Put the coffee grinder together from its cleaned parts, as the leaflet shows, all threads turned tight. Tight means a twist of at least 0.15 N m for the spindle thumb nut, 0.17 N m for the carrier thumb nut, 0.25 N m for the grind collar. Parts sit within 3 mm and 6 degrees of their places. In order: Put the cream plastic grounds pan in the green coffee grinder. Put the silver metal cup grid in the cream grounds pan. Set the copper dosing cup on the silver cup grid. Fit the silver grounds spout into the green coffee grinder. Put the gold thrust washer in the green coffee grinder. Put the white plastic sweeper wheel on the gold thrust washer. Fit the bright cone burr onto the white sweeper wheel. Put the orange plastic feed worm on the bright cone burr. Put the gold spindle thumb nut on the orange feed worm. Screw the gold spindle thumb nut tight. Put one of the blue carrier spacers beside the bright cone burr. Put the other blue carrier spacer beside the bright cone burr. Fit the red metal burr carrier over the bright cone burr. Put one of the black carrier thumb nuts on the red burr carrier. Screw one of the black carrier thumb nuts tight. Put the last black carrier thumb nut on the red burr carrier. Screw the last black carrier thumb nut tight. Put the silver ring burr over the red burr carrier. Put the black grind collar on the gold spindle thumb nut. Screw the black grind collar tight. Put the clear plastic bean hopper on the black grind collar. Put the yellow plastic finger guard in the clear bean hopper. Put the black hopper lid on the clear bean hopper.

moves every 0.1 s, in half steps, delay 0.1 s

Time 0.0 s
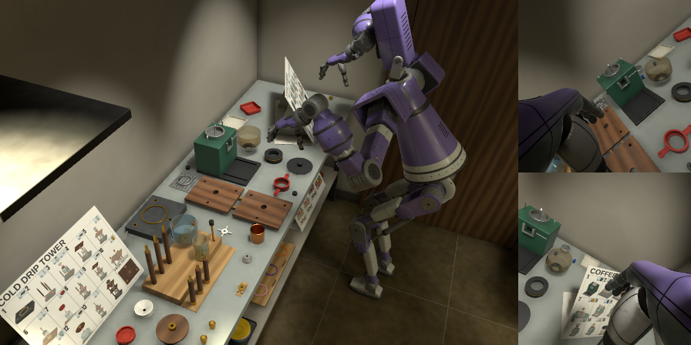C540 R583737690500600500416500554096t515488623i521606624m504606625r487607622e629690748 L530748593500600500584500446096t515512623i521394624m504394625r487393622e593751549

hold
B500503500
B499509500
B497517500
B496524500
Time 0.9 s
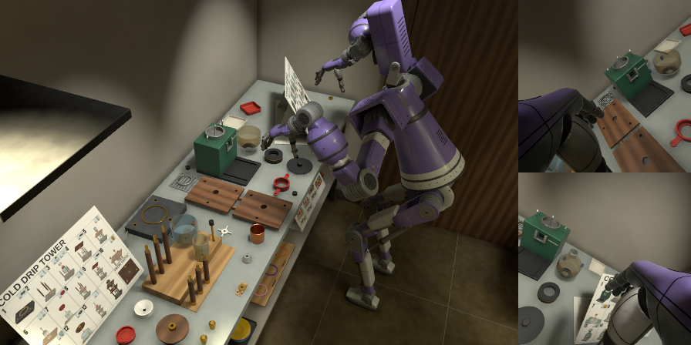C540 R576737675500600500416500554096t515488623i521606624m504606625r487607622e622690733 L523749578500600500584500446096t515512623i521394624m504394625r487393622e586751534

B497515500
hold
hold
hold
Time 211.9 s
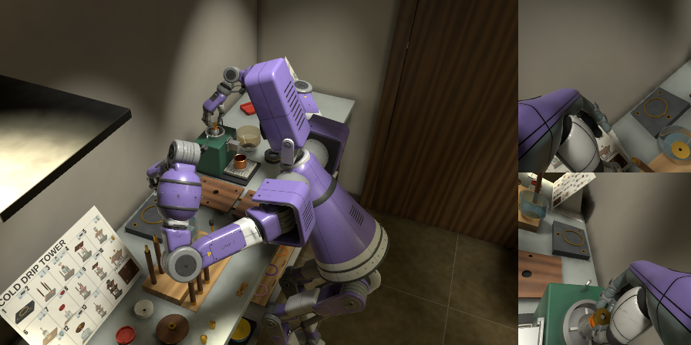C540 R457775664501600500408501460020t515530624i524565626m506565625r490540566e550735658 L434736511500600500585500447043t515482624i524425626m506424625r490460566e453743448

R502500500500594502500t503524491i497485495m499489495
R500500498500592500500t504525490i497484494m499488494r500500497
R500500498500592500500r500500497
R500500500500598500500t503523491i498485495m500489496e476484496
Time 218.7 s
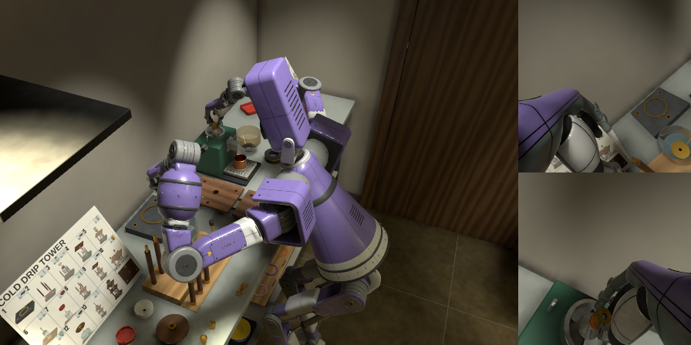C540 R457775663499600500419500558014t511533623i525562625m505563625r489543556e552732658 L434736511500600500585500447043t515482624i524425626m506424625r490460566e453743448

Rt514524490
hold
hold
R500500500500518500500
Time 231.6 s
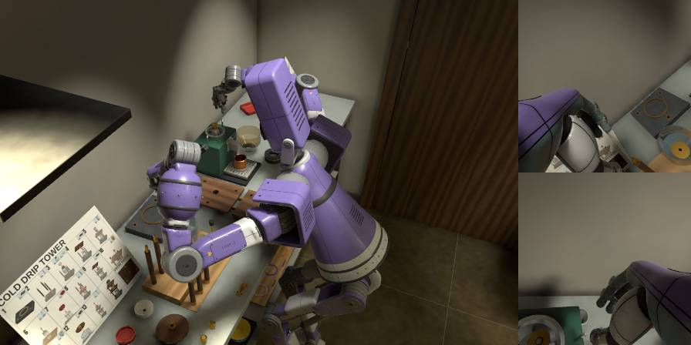C540 R464768686500600499446501584029t515525625i524569625m506570625r490540566e552730657 L434736511500600500585500447043t515482624i524425626m506424625r490460566e453743448

R525550588502478500500e524516502
R525564580500480502500
R522574572500480502500
R520580569500480500500
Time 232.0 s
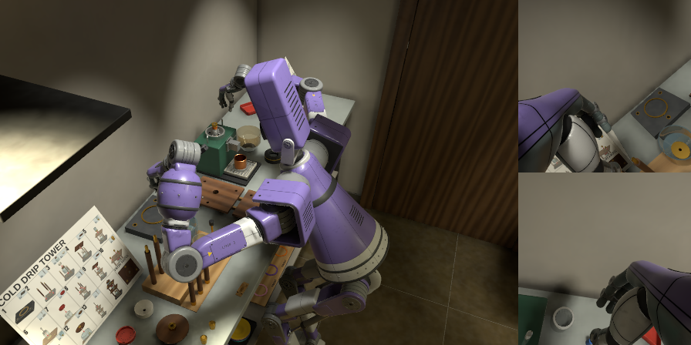C540 R470783706500600500432501573029t515525625i524569625m506570625r490540566e555735658 L434736511500600500585500447043t515482624i524425626m506424625r490460566e453743448

R519580565500480500500
R519584561502482502500
R515588555502484502500
R509592539500488500500
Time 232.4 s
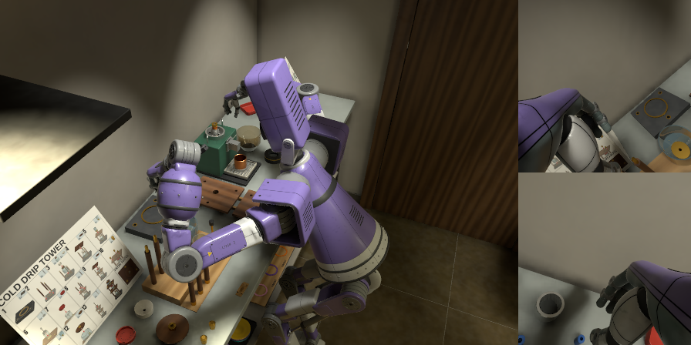C540 R473799717500600500423500564029t515525625i524569625m506570625r490540566e551741658 L434736511500600500585500447043t515482624i524425626m506424625r490460566e453743448

R506594520500494500500
R500582506e478530496
R500562502e484520495
R500536500
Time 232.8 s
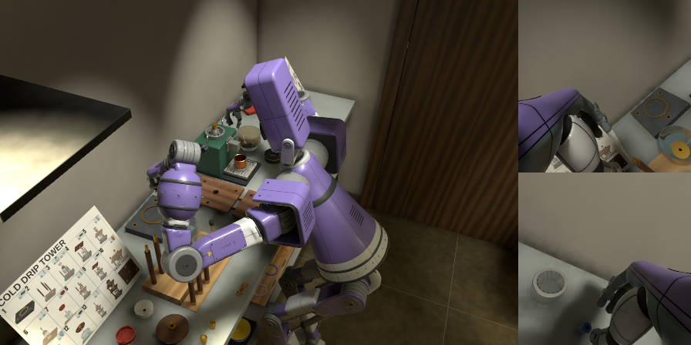C540 R474817720500600500422500562029t515525624i524569625m506570625r490540566e545748657 L434736511500600500585500447043t515482624i524425626m506424625r490460566e453743448

R500516500
hold
hold
hold
R498520498
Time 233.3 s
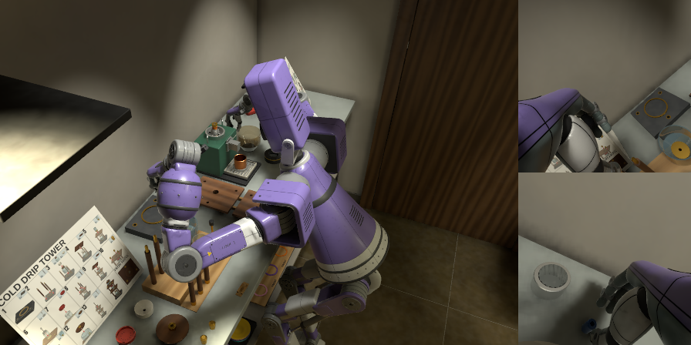C540 R474818720500600500422500562029t515525625i524569625m506570625r490540566e545749657 L434736511500600500585500447043t515482624i524425626m506424625r490460566e453743448

R498538498t500503500i500497500m500498500
R498542500t500505500i500494500m500495500
R500536502t500505500
R500522500t500505500i499494500m500495500
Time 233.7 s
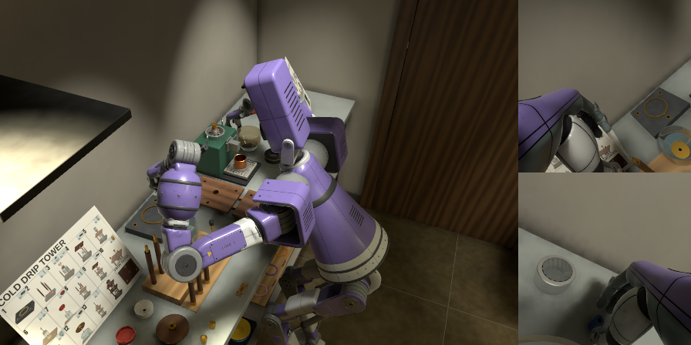C540 R474825720500600500422500562023t515528625i524565626m506567625r490540566e542754656 L434736512500600500585500447043t515482624i524425626m506424625r490460566e453743448

Rt500504500i499494500m500495500
Rt500504500i500494500m500495500
Rt500505500i500494500m500495500
Rt500505500i500494500m500495500
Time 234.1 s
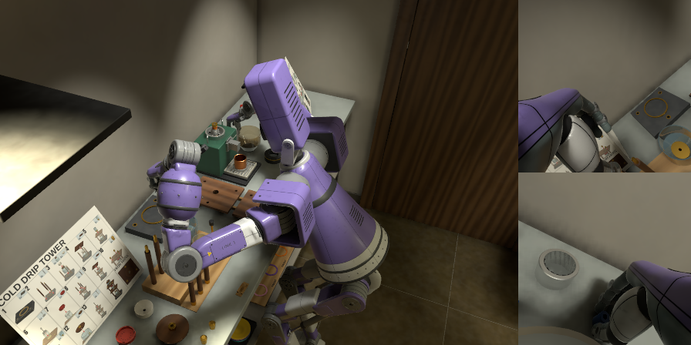C540 R474827720500600500422500562012t515533625i524559626m506561625r490540566e541754655 L434736511500600500585500447043t515482624i524425626m506424625r490460566e453743448

Rt500501500m500495500
Rt500504498m500499499
R500502500t501513495i499494497m500496497r500500498
Rt502521492i498492496m500494496r500500497
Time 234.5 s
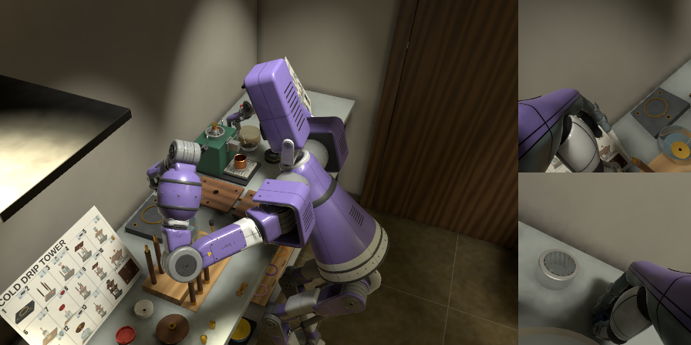C540 R474827720500600500422500562008t515533625i524555626m506558625r490540566e541754655 L434736511500600500585500447043t515482624i524425626m506424625r490460566e453743448

Rt503521492i498491495m499492496
R500496500t503519493m499491496r500500497
R500482500i497490496r500500497
R500462500
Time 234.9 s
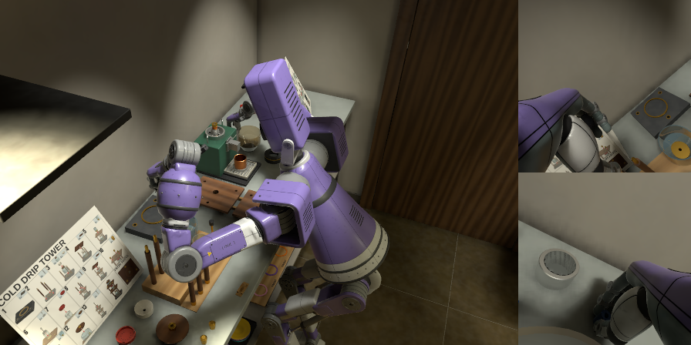C540 R474827720500600500422500562005t515537623i524555625m506558625r490540562e542753656 L434736511500600500585500447043t515482624i524425626m506424625r490460566e453743448

R500438500r500500497
R500420498500498500500
R499408492500496500500
R494404480500492500500i498489496r500501498e531454505
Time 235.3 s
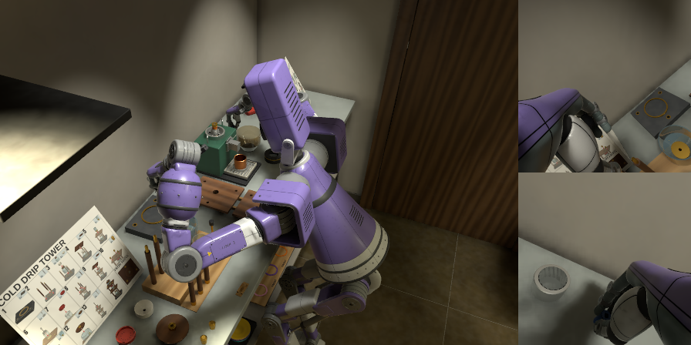C540 R474812720500600500421500562005t515537624i523556625m505558625r490540559e548746657 L434736511500600500585500447043t515482624i524425626m506424625r490460566e453743448

R489410459500486500500
R485422441498480500500
R484430431498474500500t502518494r500501499
R482434427500472500500
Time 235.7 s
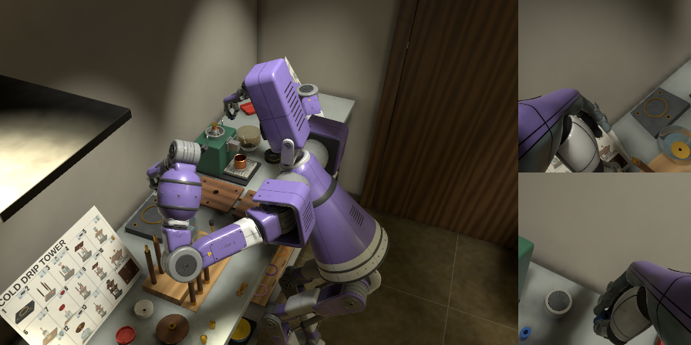C540 R471791708500600500413499549005t515536624i524556625m505558625r490542557e555739658 L434736511500600500585500447043t515482624i524425626m506424625r490460566e453743448

R482434423500472500500
R481432421498472498500r500501499
R482434423498472498500
R480438425498472500500e498478498 Le500500500
